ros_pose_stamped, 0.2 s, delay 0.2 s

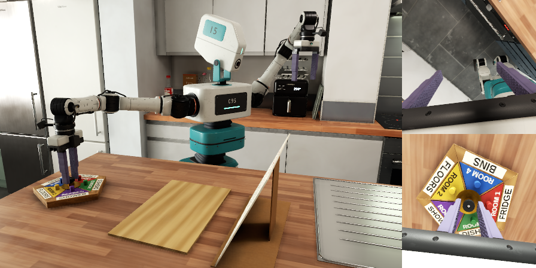R 144 -763 54, 0 0 -100, -62 78 0, 38. L 363 250 376, 0 0 -100, 0 -100 0, 128. Base. Camera 1263 -991 488, -78 57 -25, 59 81 0
right_pose: {position: {x: 0.1438, y: -0.7625, z: 0.0541}, orientation: {x: -0.330, y: 0.944, z: 0.000, w: 0.001}}
right_gripper: {position: 0.0382}
left_pose: {position: {x: 0.3625, y: 0.2502, z: 0.3763}, orientation: {x: 1.000, y: 0.001, z: 0.000, w: 0.000}}
left_gripper: {position: 0.1280}
base: {forward: 0.0000, left: 0.0000, turn_left: 0.000}

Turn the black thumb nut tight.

right_pose: {position: {x: 0.1438, y: -0.7624, z: 0.0541}, orientation: {x: -0.712, y: 0.702, z: -0.001, w: 0.001}}
left_pose: {position: {x: 0.3626, y: 0.2501, z: 0.3762}, orientation: {x: 1.000, y: 0.001, z: 0.000, w: 0.000}}
